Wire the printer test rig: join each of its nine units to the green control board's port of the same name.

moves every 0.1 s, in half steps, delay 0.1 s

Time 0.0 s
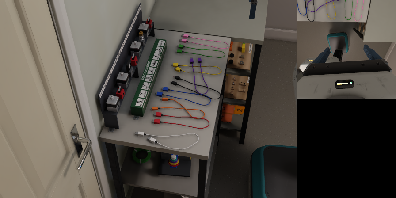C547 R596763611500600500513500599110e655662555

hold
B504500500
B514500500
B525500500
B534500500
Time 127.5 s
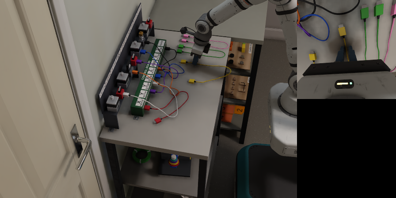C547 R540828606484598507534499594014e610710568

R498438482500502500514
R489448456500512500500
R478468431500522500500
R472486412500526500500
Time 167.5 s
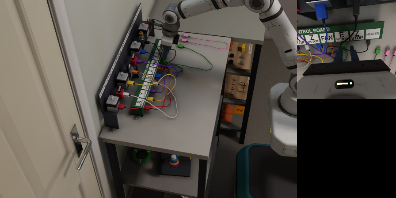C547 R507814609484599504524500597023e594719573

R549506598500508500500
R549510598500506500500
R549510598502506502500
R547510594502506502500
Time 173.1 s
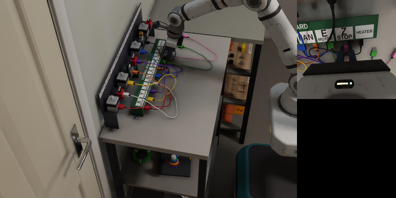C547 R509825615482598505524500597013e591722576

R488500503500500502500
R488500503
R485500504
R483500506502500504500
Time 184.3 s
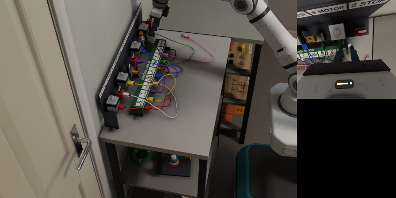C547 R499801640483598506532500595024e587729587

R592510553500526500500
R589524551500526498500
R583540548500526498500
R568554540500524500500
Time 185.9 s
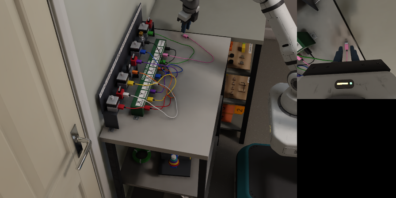C547 R531823655487598511563500578024e599724593

R502540496
R500528500
R500518500
R502510500
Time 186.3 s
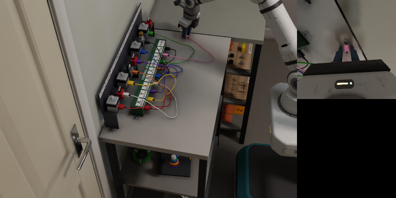C547 R531830655487599511563500577024e597726594

hold
hold
R500498500500500500476
hold
hold
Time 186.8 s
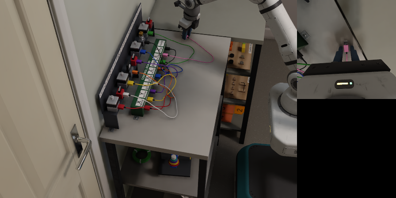C547 R531830655487599511563500577018e597726594

hold
hold
hold
R500482500
R500462500500498500500
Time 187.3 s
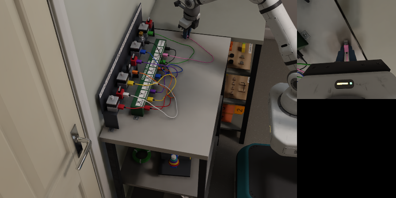C547 R531830655487599511563500577013e597726594

R500434500500490500500
R498416500500480500500
R486402496500472500500
R469406492500468500500
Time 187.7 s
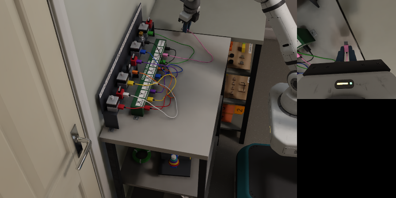C547 R531816655486599510556500583013e601722590

R435436484500468500500
R408468479500468500500
R396494476500470500500
R402502476500474502500
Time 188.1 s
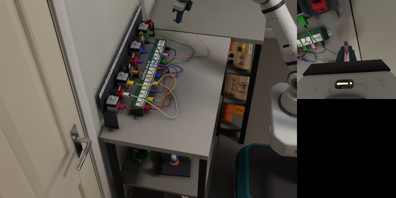C547 R516804651484599506535499594013e593727591

R421508485500482502500
R438512495500490502500
R457514503
R471510507
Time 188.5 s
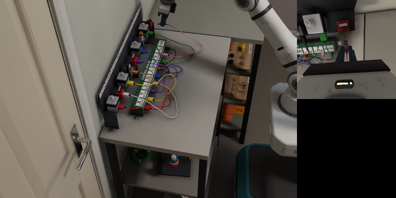C547 R501806649483598504524500597013e584735593

R487506505
R496502502
hold
hold
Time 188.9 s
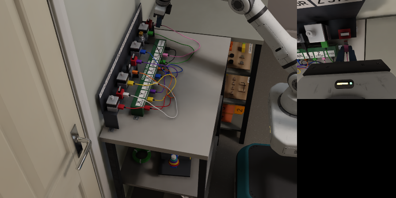C547 R498807649483598504524500597013e583737594

R496500502
R492498503
R490500503
R490498503502500502500
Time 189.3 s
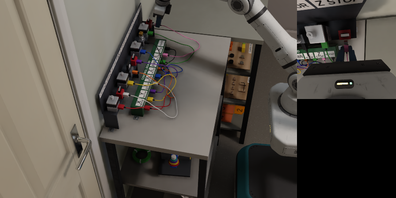C547 R497807650483598504524500597013e582738594

R490498503
R490498503
R487498505
R485500504502500504500
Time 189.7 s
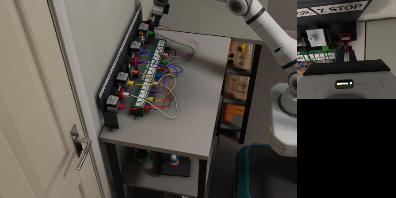C547 R495807650483598504524500597013e580740595

R483500506
R483500506
R479500508502500504500
R475500507
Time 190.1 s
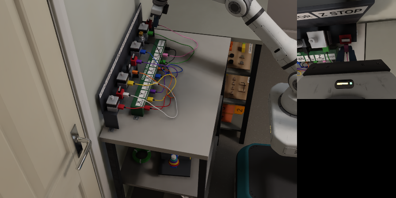C547 R494807650483598504524500597013e579742596

R473500509
R475500507
R475500507503502508500
hold
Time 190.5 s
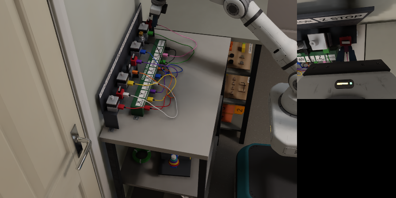C547 R493807651483599504523500597013e578744596

hold
R485500504503500506500
R496498502502500502500
R502498500
R506498501
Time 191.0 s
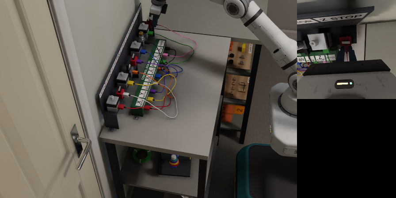C547 R493807651483599504524500597013e579742595

R506498501500500500500
hold
hold
R502498500500500500500
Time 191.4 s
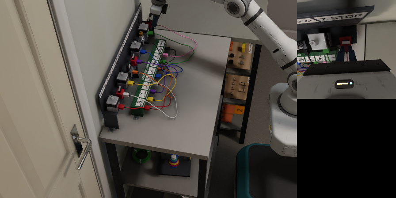C547 R493807651483598504523500597013e579742595

hold
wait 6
R502498500500500500510
R500498500500500500508
hold
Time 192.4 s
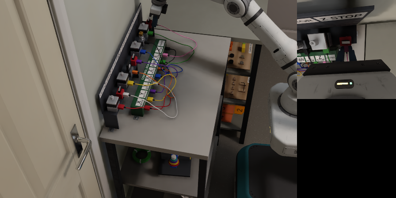C547 R493807651482598504523500597013e579742595

hold
hold
R502492500
R502478500500500500539
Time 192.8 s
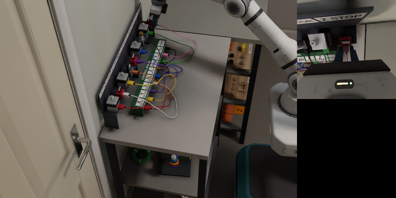C547 R493807651483598504523500597021e579742595

R506464487
R512460465
R521458438
R528462421
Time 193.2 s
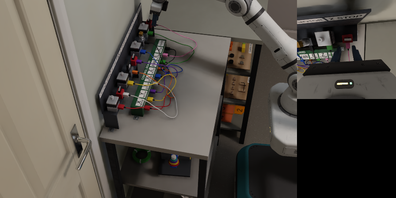C547 R495800646482598504523500597043e583735591

R529464411
R529466407
R529466407
R529468407
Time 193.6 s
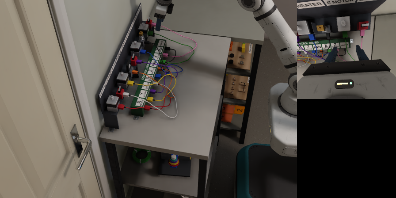C547 R501793628482598505523500597060e592721578

R529468407
R529468409500500498500
R528468417
R523474428
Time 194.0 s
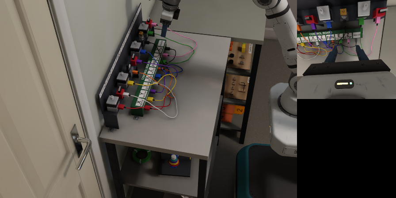C547 R507786609483598505523499597060e602713568

R516480448
R510488465
R506494483
hold
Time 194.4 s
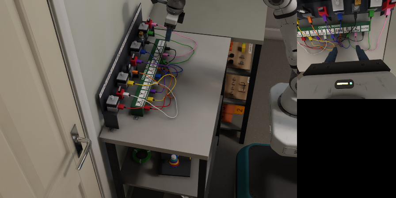C547 R511783599483598505524499597060e606710564

hold
hold
hold
hold
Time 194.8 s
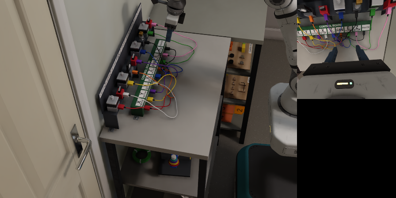C547 R511782598483598505523499597060e606711564

hold
hold
hold
hold
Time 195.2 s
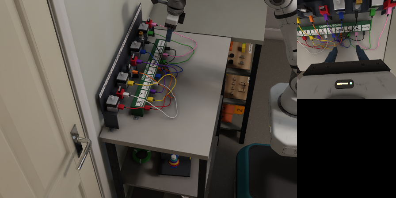C547 R511783598483598505523499597060e606711564

done
